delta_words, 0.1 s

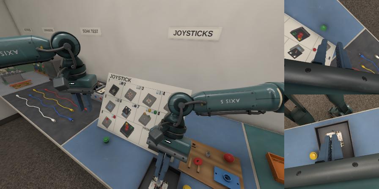R 52 360 162, -24 88 -42, -87 1 50, 4. L -203 247 322, -1 100 0, -100 -1 9, 21. Base. Camera 472, 0 51 86, 100 0 0

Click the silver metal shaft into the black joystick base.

R right 1 down 4 tipaway 0 close 4 L right 0 B500500500
